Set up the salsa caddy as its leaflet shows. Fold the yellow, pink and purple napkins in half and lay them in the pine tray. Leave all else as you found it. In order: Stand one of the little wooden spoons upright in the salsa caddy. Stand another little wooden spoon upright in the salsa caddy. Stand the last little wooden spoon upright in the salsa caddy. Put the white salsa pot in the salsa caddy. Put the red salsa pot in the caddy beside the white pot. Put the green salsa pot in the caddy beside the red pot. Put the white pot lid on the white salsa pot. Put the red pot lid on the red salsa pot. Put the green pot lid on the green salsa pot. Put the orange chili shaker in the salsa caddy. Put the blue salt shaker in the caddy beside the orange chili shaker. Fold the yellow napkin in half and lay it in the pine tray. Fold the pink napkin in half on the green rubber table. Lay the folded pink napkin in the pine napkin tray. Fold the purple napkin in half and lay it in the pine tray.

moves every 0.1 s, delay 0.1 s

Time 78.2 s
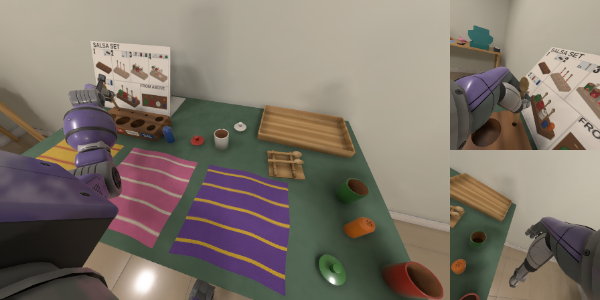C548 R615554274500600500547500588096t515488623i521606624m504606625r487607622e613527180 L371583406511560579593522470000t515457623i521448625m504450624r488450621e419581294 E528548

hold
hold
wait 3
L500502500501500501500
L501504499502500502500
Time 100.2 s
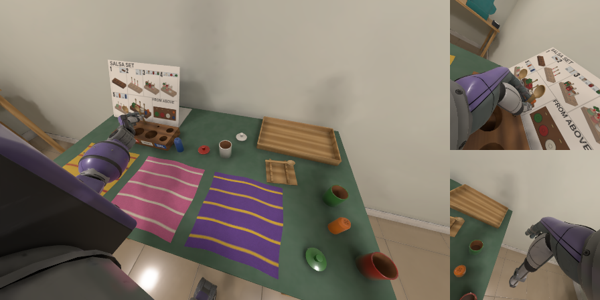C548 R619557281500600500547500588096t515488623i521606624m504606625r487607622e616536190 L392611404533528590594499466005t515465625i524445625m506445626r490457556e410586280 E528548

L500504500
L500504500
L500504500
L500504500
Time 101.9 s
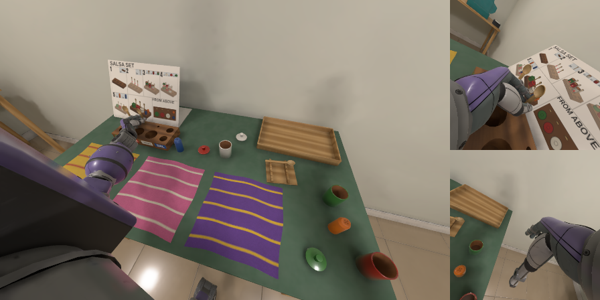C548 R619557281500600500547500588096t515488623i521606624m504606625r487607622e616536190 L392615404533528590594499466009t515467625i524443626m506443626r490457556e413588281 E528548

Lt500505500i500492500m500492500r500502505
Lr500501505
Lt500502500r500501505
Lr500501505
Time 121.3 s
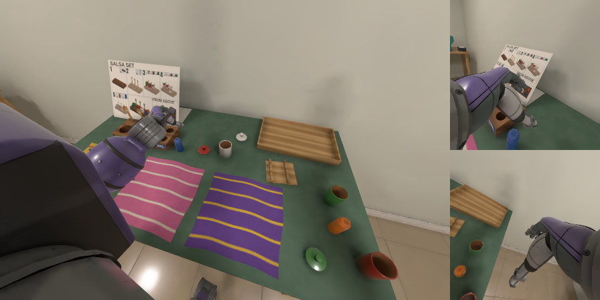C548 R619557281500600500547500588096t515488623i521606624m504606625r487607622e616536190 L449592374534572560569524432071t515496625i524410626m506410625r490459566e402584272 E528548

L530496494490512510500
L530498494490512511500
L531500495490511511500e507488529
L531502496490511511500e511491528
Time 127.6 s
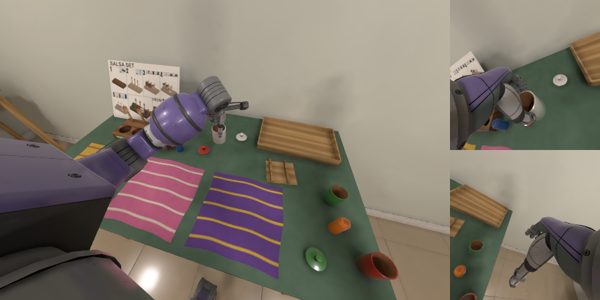C548 R619557281500600500547500588096t515488623i521606624m504606625r487607622e616536190 L490596365501600500513500401048t515488624i524425626m507423625r490458557e431576308 E528548

L463496507500493500500
L461498507500493501500
L461498508500493501500
L462498508500492500500
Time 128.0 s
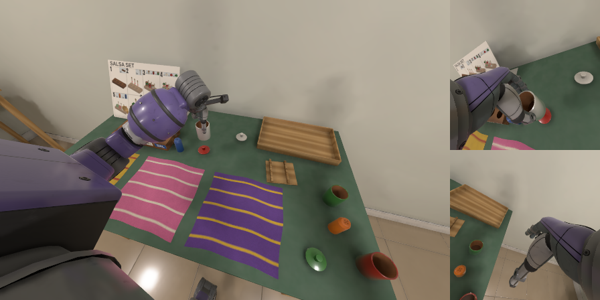C548 R619557281500600500547500588096t515488623i521606624m504606625r487607622e616536190 L471594368500600501525501403048t515488624i524425626m507423625r490458557e419572304 E528548

L463498507500492500500
L462497507500493501500e477488492
L462497507500493501500e477486492
L462498507500493500500
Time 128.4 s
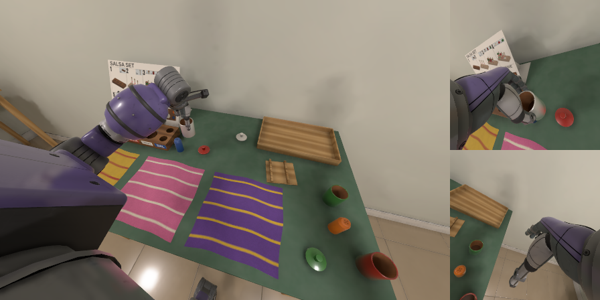C548 R619557281500600500547500588096t515488623i521606624m504606625r487607622e616536190 L455593371500600501535501406048t515488624i524425626m507423625r490458557e409568300 E528548

L462498508500493500500
L461497508500493500500
L462497507500493500500
L463498507500493500500
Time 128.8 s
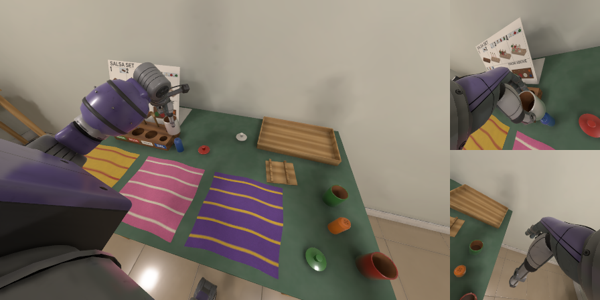C548 R619557281500600500547500588096t515488623i521606624m504606625r487607622e616536190 L438592374500600500545500411048t515488624i524425626m507423625r490458557e402563296 E528548

L462498509500493501500
L462498511500493501500
L463500513500494500500
L465502515500495500500
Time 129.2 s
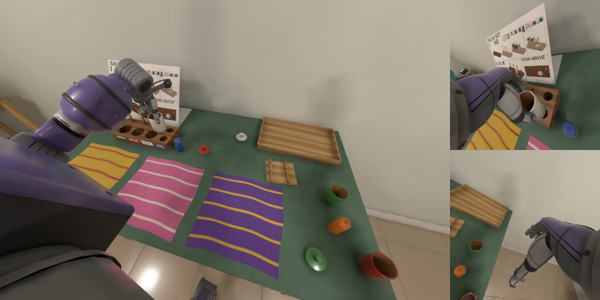C548 R619557281500600500547500588096t515488623i521606624m504606625r487607622e616536190 L424592378500600500553500415048t515488624i524425626m507423625r490458557e398560294 E528548

L466504516501495500500
L467507516501495501500
L474516513500496501500
L485528508
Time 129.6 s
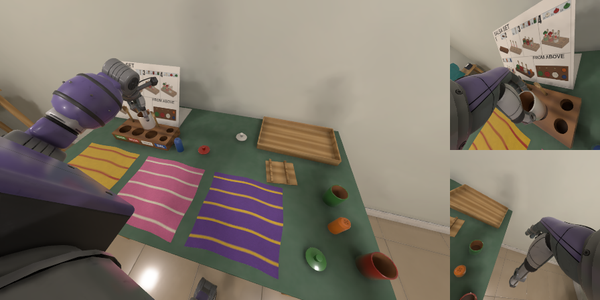C548 R619557281500600500547500588096t515488623i521606624m504606625r487607622e616536190 L409596385500600500559500419048t515488624i524425626m507423625r490458557e398559295 E528548

L494531503
L499525500
L501515500
hold
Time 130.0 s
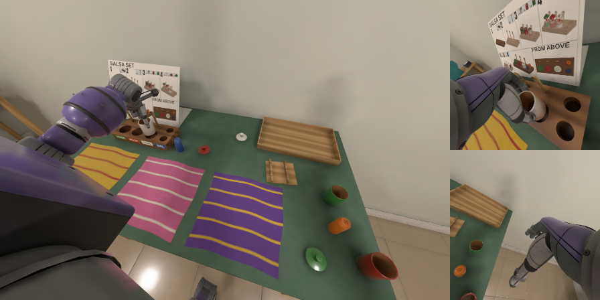C548 R619557281500600500547500588096t515488623i521606624m504606625r487607622e616536190 L407606386500600500559500420048t515488624i524425626m507423625r490458557e400564294 E528548

L500501500
hold
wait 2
Lt502478497m499511497r499499499
hold
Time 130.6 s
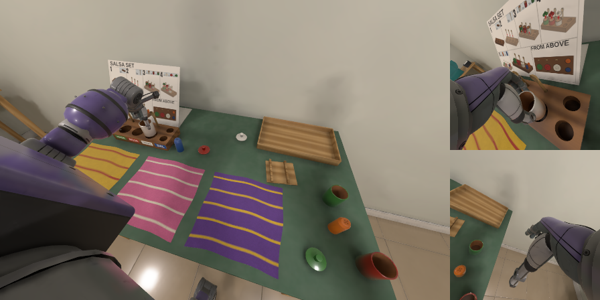C548 R619557281500600500547500588096t515488623i521606624m504606625r487607622e616536190 L407607386500600500559500420048t515488624i524425626m506423625r490457556e400564294 E528548

hold
L500500500
L500501500
L500503499
L500505499
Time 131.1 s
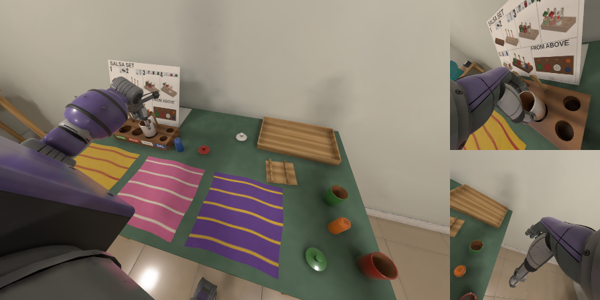C548 R619557281500600500547500588096t515488623i521606624m504606625r487607622e616536190 L407607386500600500559500420048t516488625i524425626m506423625r489457556e400564294 E528548

L500505500
L500505500
L501505500
L500506500
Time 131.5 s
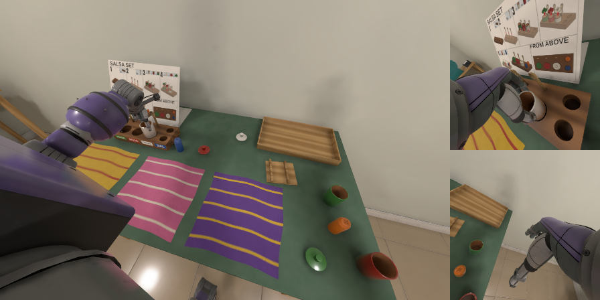C548 R619557281500600500547500588096t515488623i521606624m504606625r487607622e616536190 L407609386500600500559500420048t516488625i524425626m506423625r489457556e400565293 E528548

L500506500
L500506500
L500505500
L500505500
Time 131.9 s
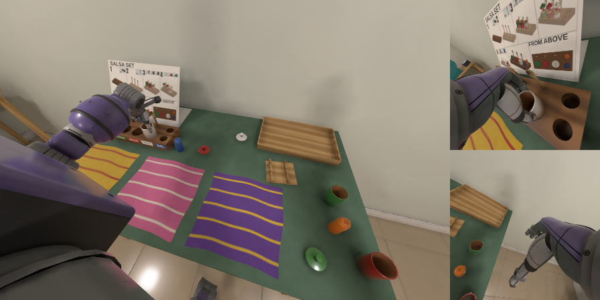C548 R619557281500600500547500588096t515488623i521606624m504606625r487607622e616536190 L407612386500600500559500420048t516488625i524425626m506423625r489457556e400566293 E528548

L500505500
L500505500t500479497i499511498
L500505500e498499499
L500505500
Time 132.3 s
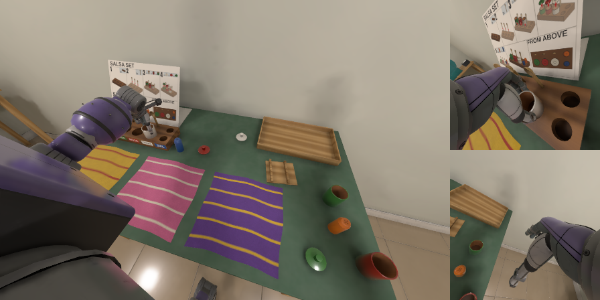C548 R619557281500600500547500588096t515488623i521606624m504606625r487607622e616536190 L407614386500600500559500420048t516488625i524425626m506423625r489457556e401566293 E528548

L500505500
L500504500
L500505500
L500507499
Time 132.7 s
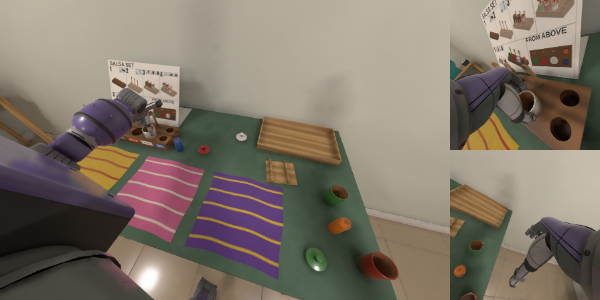C548 R619556281500600500547500588096t515488623i521606624m504606625r487607622e616536190 L407616386500600500559500420048t515488624i524425626m506423625r489457556e401566293 E528548

L500499499
hold
hold
L500500500
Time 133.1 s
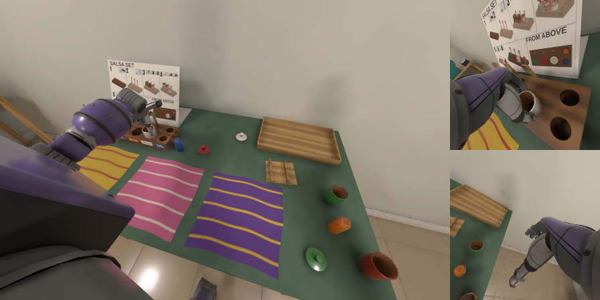C548 R619557281500600500547500588096t515488623i521606624m504606625r487607622e616536190 L407615386500600500559500420048t515488625i524425626m506423625r489457556e401566293 E528548

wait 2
Lt500489499i499505499m500506499
Lt501500500i500501500m500501500
Lt500501500i500499500m500499500
Lt500501500i500498500m500498500
Lt500501500i500498500m500498500
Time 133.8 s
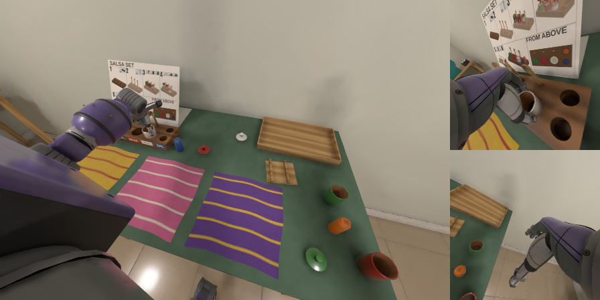C548 R619556281500600500547500588096t515488623i521606624m504606625r487607622e616536190 L407615386500600500559500420052t515490625i524423626m506422625r489457556e401566293 E528548

Lt500502500i500497500m500497500
Lt500506500i500491500m500493500r500502504
Lt500504500r501503506
Lt500501500r501503507
Lt500498500r500501506
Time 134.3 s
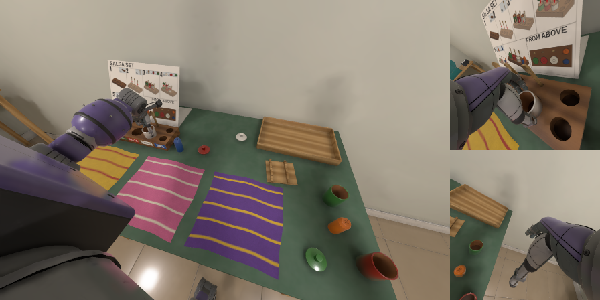C548 R619556281500600500547500588096t515488623i521606624m504606625r487607622e616536190 L407616386500600500559500420065t515494625i524415626m506415625r490459560e401566293 E528548

Lr500500504
hold
Lr500500501
Lr500500501
hold
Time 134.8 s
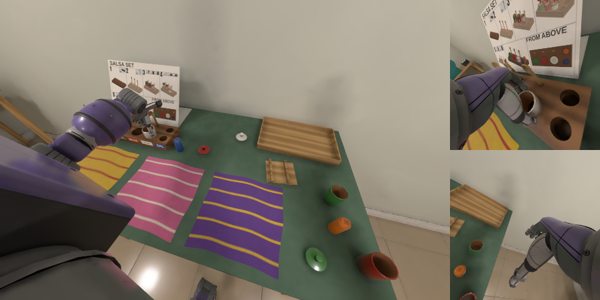C548 R619556281500600500547500588096t515488623i521606624m504606625r487607622e616536190 L407616386500600500559500420063t515493625i524414626m506414625r490460566e401566293 E528548

L500494500
L500484500
L500471500
L500460500
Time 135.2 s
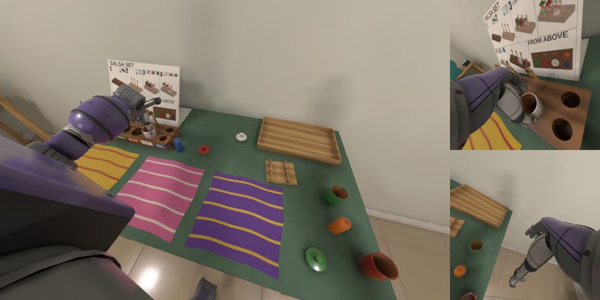C548 R619556281500600500547500588096t515488623i521606624m504606625r487607622e616536190 L407609386500600500559500420063t515493625i524414626m506414625r490460566e399564293 E528548

L503456498500501499500
L508457494500503499500
L516467489500507500500
L526479483500513500500
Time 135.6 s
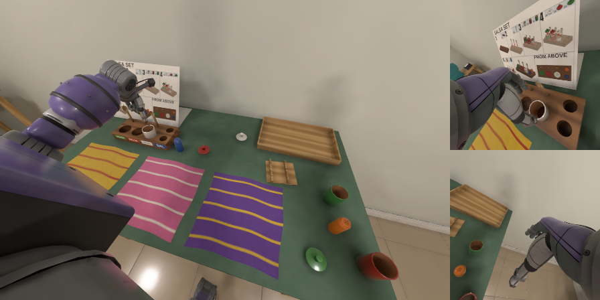C548 R619556281500600500547500588096t515488623i521606624m504606625r487607622e616536190 L411591383500600501555501416063t515493625i524414626m506414625r490460566e396557293 E528548

L533489479499517500500
L537492477499518500500
L539494475499519500500e493498491
L539495475500519500500e494499492
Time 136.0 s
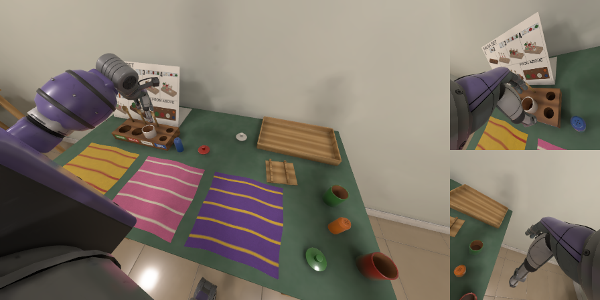C548 R619557281500600500547500588096t515488623i521606624m504606625r487607622e616536190 L426587374500600501532501405063t515493625i524414626m506414625r490460566e392556289 E528548

L539494476500518499500
L539494476499518499500
R500499500 L534494479499516499500
L525496484500512500500
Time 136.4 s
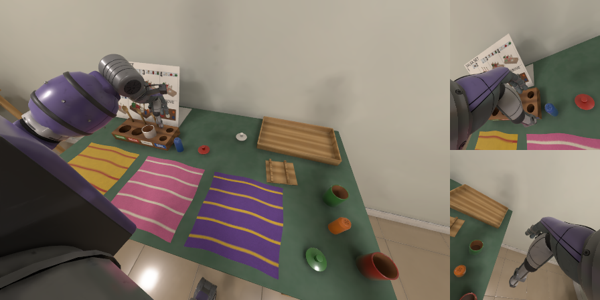C548 R619556281500600500547500588096t515488623i521606624m504606625r487607622e616536190 L442584364500600501506501400063t515493625i524414626m506414625r490460566e391556288 E528548

L515498491500508500500
L506499496
hold
L500500500
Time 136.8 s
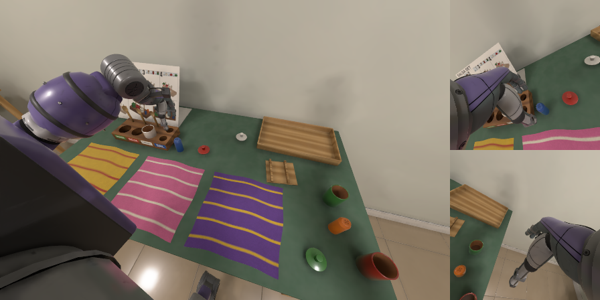C548 R619556281500600500547500588096t515488623i521606624m504606625r487607622e616536190 L446584361500600501499501400063t515493625i524414626m506414625r490460566e391556288 E528548

hold
B500501495
B499503482
B498506464
B498508448
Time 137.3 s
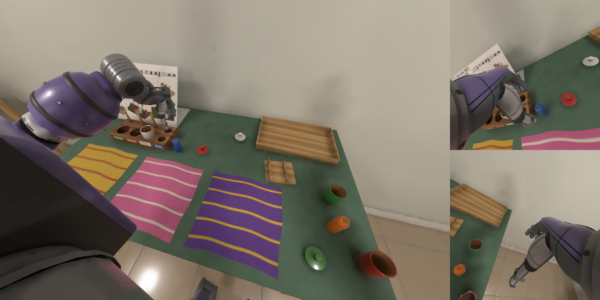C548 R619556281500600500547500588096t515488623i521606624m504606625r487607622e614536188 L446584361500600501499501400063t515493625i524414626m506414625r490460566e392556289 E528548

B497509440
B497510440
B498509447
B498507459
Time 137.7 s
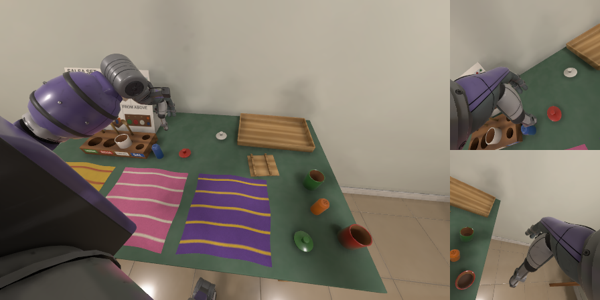C548 R619556281500600500547500588096t515488623i521606624m504606625r487607622e615536188 L446584361500600501499501400063t515493625i524414626m506414625r490460566e392556290 E528548

B499503477
hold
hold
hold
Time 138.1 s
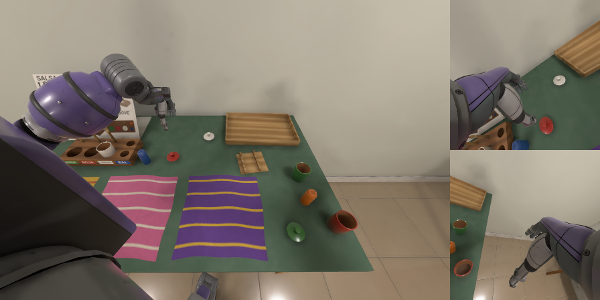C548 R619556281500600500547500588096t515488623i521606624m504606625r487607622e616536190 L446584361500600501499501400063t515493625i524414626m506414625r490460566e391556288 E528548

hold
hold
hold
hold
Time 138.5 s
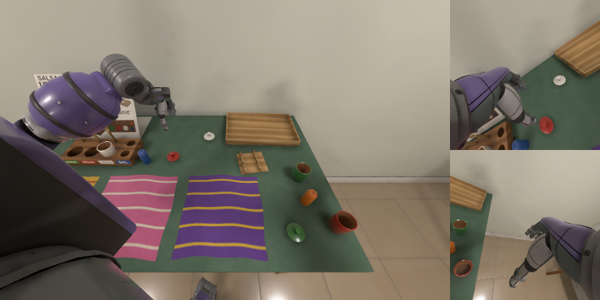C548 R619556281500600500547500588096t515488623i521606624m504606625r487607622e616536190 L446584361500600501499501400063t515493625i524414626m506414625r490460566e391556288 E528548

R501500499 L510500496500502500500t500504500i500496500m500496500
R503500498 L521501492500505500500
R505500496 L533501488500508500500
R506500495 L541501485500510500500
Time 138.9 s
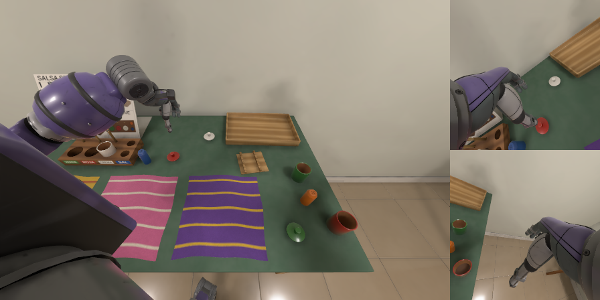C548 R619556280500600500547500588096t515488623i521606624m504606625r487607622e616536189 L452584359500600501494501400070t515496625i524410626m506411625r490460566e392556289 E528548

R506500495 L543501483500511500500
R506500496 L544501483500512500500
R506500496 L545501483500511499500
R506500495 L545501483500511499500
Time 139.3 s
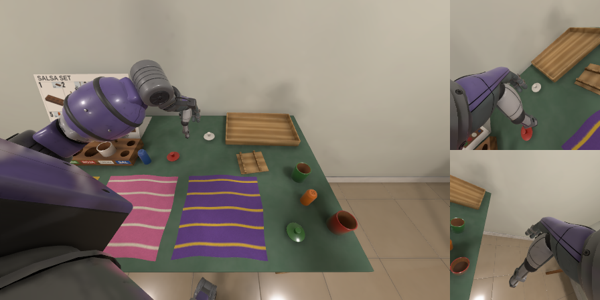C548 R622556278500600500547500588096t515488623i521606624m504606625r487607622e615534186 L473584351500600501476501403071t515496625i524410626m506410625r490460566e402562298 E528548

R506500495 L543501484500511500500
R506500495 L544502484499511500500
R506500496 L544502484499511500500
R506500496 L543501484500511500500
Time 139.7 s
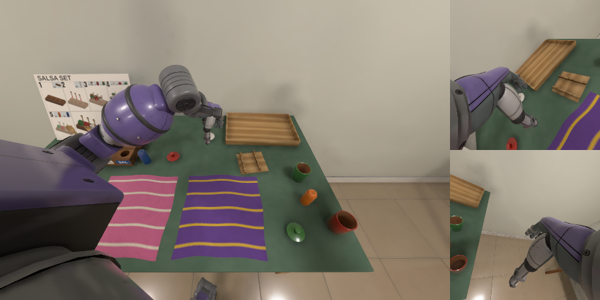C548 R625556276500600500547500588096t515488623i521606624m504606625r487607622e615534184 L490585345500600500462500407071t515496625i524410626m506410625r490460566e413568303 E528548

R506500495 L543501483500511499500
R506500495 L543501483500511499500
R506500495 L544502483500511500500
R506500495 L545502483500511500500
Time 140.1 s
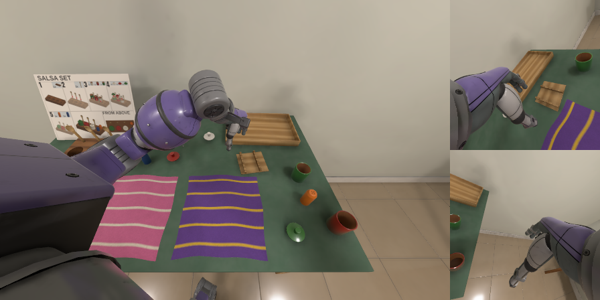C548 R627556274500600500547500588096t515488623i521606624m504606625r487607622e614533182 L509586337500600500447500415071t515496625i524410626m506410625r490460566e428573308 E528548

R507500495 L543501483500511500500
R506500496 L542501483500511500500
R506500496 L542502481500511499500
R506500495 L541503478500511499500
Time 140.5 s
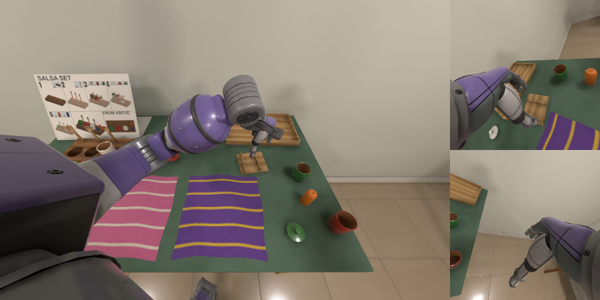C548 R630556273500600500547500588096t515488623i521606624m504606625r487607622e613532180 L528586330499600500434500425071t515496625i524410626m506410625r490460566e445576311 E528548

R506500495 L540504476500512499500
R506500495 L539504474500513500500
R506500495 L537505472500513500500
R506500495 L537505471500513500500e528499496
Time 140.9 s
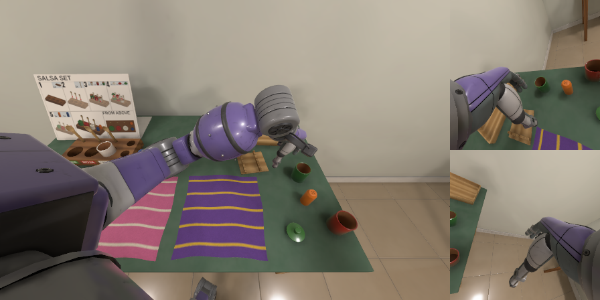C548 R632556270500600500547500588096t515488623i521606624m504606625r487607622e613531178 L545588319499600500422500438071t515496625i524410626m506410625r490460566e459577310 E528548

R506500495 L537505471500513499500e528499495
R506500496 L536505471499513499500e528499493
R506500496 L536506471499512500500
R506500495 L537505471500513500500
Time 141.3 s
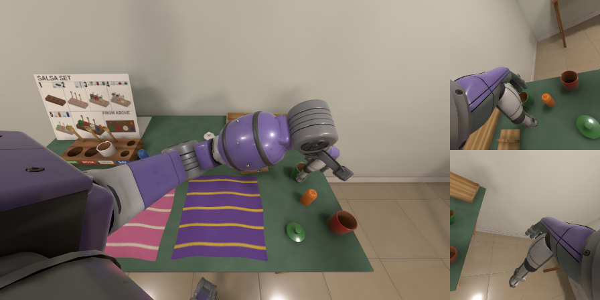C548 R635556268500600500547500588096t515488623i521606624m504606625r487607622e612530176 L563591305499600500410499456071t515496625i524410626m506410625r490460566e475576307 E528548

R506501495 L536505471500513499500
R506500495 L536505471500513499500
R506500496 L536507471500513499500
R506500495 L535511472500512499500e525491492
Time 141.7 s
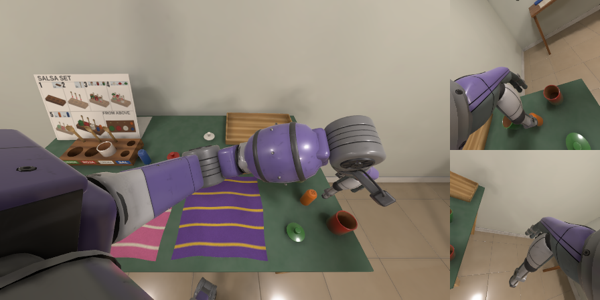C548 R638556266500600500547500588096t515488623i521606624m504606625r487607622e612529174 L579593293499600500403500475071t515496625i524410626m506410625r490460566e488575302 E528548

R506500495 L528522478500508499500e515487501
R506499496 L520532485500504500500e508487505
R504500497 L511531493e503491504
R503500498 L506523497e500495504
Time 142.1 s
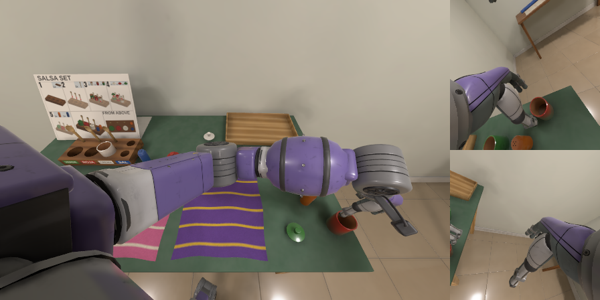C548 R640556264500600500547500588096t515488623i521606624m504606625r487607622e611528173 L588604285499600501402499483071t515496625i524410626m506410625r490460566e494570302 E528548

L502512499e499498503
L500504500e498500501
R500499500
hold
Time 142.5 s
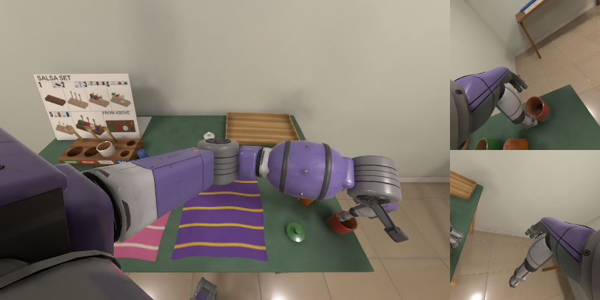C548 R641556264500600500547500588096t515488623i521606624m504606625r487607622e611528173 L589607285500600500402500482071t515496625i524410626m506410625r490460566e494569303 E528548

hold
L500504500
L500509500
L500514500
L501516500500500499500
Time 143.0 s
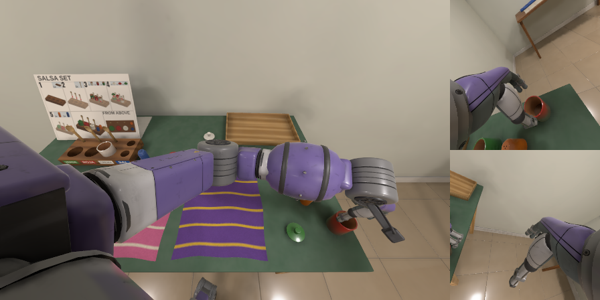C548 R641556264500600500547500588096t515488623i521606624m504606625r487607622e611528173 L589609285499600500402499482071t515496625i524410626m506410625r490460566e493570302 E528548

L501517500
L500517500
L500514500
L500509500
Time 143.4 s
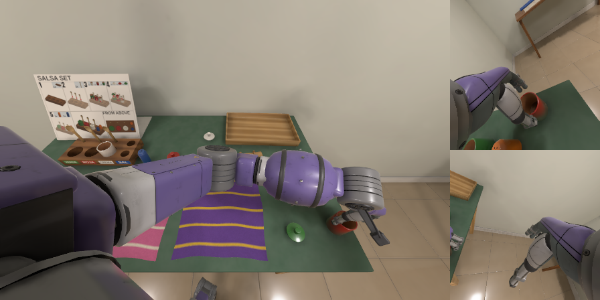C548 R641556264500600500547500588096t515488623i521606624m504606625r487607622e611528173 L589617285500600500402500482071t515496625i524410626m506410625r490460566e492574300 E528548

L500504500
L500501500
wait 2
Lt500496500i500504500m500505500
hold
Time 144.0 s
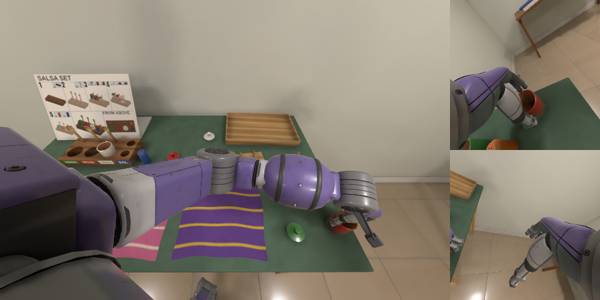C548 R641556264500600500547500588096t515488623i521606624m504606625r487607622e611528173 L589619285500600500402500482071t515496625i524410626m506410625r490460566e492574300 E528548

Lt500496500i500504500m500505500
Lt500496500i500504500m500505500
Lt500496500i500504500m500505500
Lt500496500i500504500m500505500
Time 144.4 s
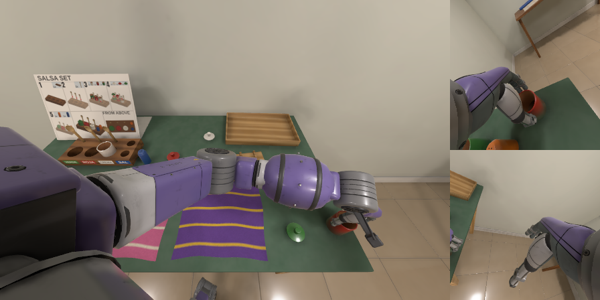C548 R641556264500600500547500588096t515488623i521606624m504606625r487607622e611528173 L589619285500600500402500482059t515491625i524416626m506418625r490460566e492574300 E528548

Lt500496500i500505500m500505500
Lt500501500i500505500m500505500
Li500505500m500505500
Li500505500m501500500
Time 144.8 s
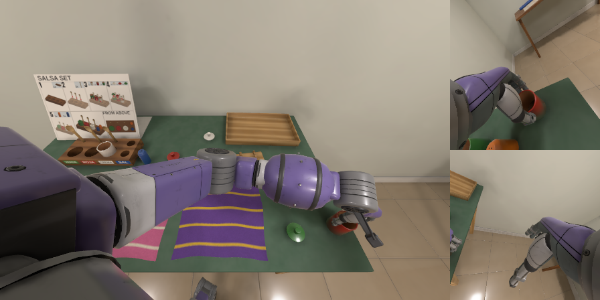C548 R641556264500600500547500588096t515488623i521606624m504606625r487607622e611528173 L589619285500600500402500482052t515489625i524421626m506422626r490460566e492574300 E528548

Li500506500
Lt500498500i499501500m500502500
Lt500490499i499504499m500506498r500500499
Lt501482498i499507498m499509497r500500497
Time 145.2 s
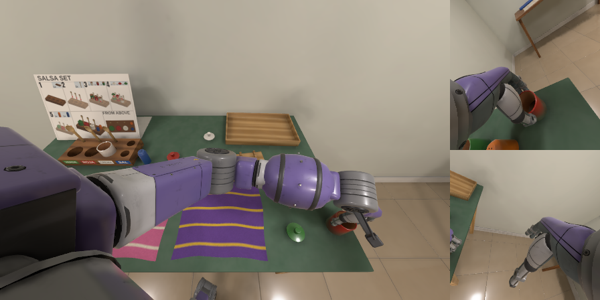C548 R641556264500600500547500588096t515488623i521606624m504606625r487607622e611528173 L589619285500600500402500482053t515492625i524424626m507423626r490460566e492574300 E528548

Lt501478497i499510498m500510497
Lr500500497
Lt501478497i499512498m500511498r500500497
hold
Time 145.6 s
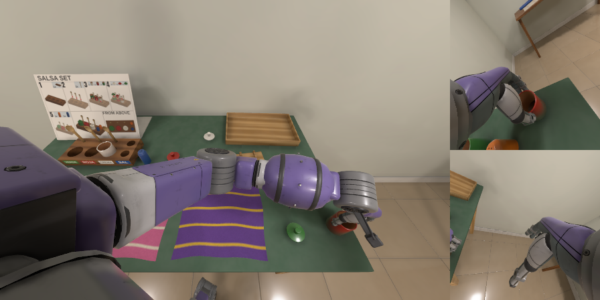C548 R641556264500600500547500588096t515488623i521606624m504606625r487607622e611528173 L589619285500600500402500482049t515489624i524425625m507425625r490460562e492574300 E528548

Lr500500497
hold
Lr500499497
L500493500
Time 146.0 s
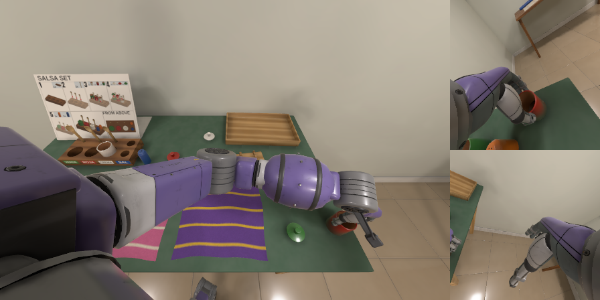C548 R641556264500600500547500588096t515488623i521606624m504606625r487607622e611528173 L589619285500600500402500482049t515489624i524425625m506426625r490459559e492574300 E528548

L500481500
L500467501r500499498
L499456501e505478513
L494451505500498500500e501467521
